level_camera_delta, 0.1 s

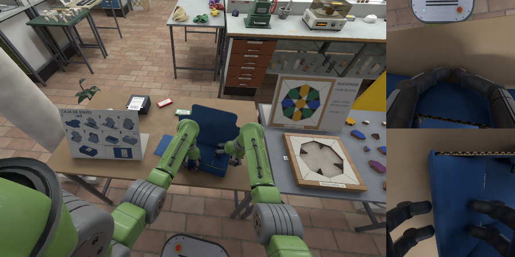R 158 750 402, -26 96 9, -91 -27 32, 46, tips 18 -30 131, 18 32 131, -18 31 130, -18 -30 131. L -12 780 376, 4 99 -16, -97 8 23, 2, tips 18 9 147, 18 -9 147, -18 -10 146, -18 9 146. Base. Camera 801, 0 78 62, 100 0 0

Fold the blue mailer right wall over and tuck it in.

R500504501499500496499i500500500m500500500r500500500 L498514494496500501501t500500500i500499500m500500500r500524507 B500500500
